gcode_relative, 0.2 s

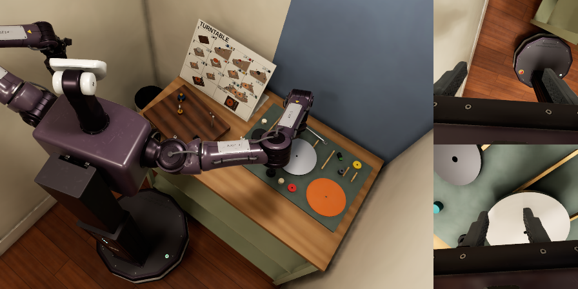R 467 -557 86, 0 0 -100, 66 -75 0, 50. L 328 366 191, 0 0 -100, 0 -100 0, 110. Base. Camera -295 -438 1293, 46 11 -88, 34 -94 6

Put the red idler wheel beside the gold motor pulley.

T2 G91 G1 X-0.4 Y-0.1 Z0.2
M100 (base) 2.6 8.0 -6.3
